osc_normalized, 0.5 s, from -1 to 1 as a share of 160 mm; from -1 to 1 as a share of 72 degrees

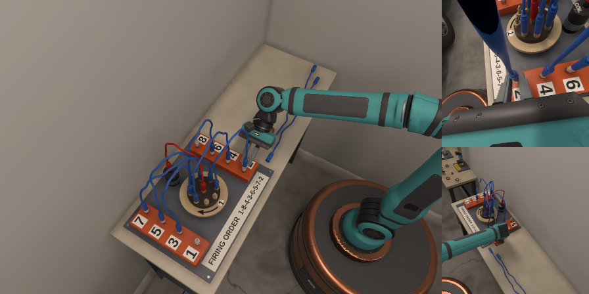R 612 -14 104, 23 60 -76, 94 -35 0, 15. Camera 625 523 1014, 8 -53 -84, -98 -17 2

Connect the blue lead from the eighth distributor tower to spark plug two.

[0.002, 0.004, -0.073, 0.000, 0.000, 0.000, 1.00]
